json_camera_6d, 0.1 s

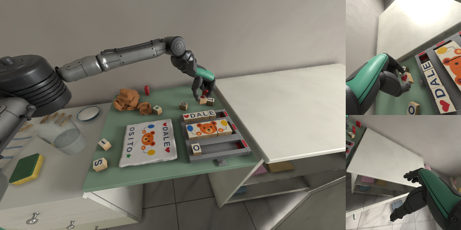R 456 0 45, 7 72 70, 24 -69 68, 96, tips 15 -12 123, 21 106 124, 4 106 125, -13 107 122, -28 104 102. L 118 -72 504, 7 72 69, -96 23 -14, 13, tips 15 -26 124, 15 -66 125, 7 -44 69, -10 -40 61, -21 -40 56. Base. Head 15 28. Camera 376, -7 -71 -70
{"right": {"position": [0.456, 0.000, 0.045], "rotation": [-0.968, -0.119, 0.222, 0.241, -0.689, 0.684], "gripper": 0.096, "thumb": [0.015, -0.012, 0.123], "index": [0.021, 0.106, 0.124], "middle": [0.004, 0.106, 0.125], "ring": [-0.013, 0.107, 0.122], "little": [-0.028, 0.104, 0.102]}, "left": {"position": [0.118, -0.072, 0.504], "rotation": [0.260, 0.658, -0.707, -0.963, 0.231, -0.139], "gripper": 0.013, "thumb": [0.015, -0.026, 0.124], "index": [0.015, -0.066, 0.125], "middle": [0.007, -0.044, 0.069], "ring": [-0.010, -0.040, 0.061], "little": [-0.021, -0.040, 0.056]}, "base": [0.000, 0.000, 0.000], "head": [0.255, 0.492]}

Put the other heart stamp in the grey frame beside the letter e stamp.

{"right": {"position": [0.456, 0.000, 0.044], "rotation": [-0.968, -0.119, 0.222, 0.241, -0.689, 0.683], "gripper": 0.096, "thumb": [0.015, -0.012, 0.123], "index": [0.021, 0.106, 0.124], "middle": [0.004, 0.106, 0.125], "ring": [-0.013, 0.107, 0.122], "little": [-0.028, 0.104, 0.102]}, "left": {"position": [0.130, -0.074, 0.482], "rotation": [0.573, 0.539, -0.617, -0.816, 0.442, -0.372], "gripper": 0.000, "thumb": [0.016, -0.041, 0.120], "index": [0.017, -0.051, 0.121], "middle": [0.007, -0.044, 0.067], "ring": [-0.010, -0.040, 0.059], "little": [-0.021, -0.040, 0.054]}, "base": [0.000, 0.000, 0.000], "head": [0.254, 0.492]}
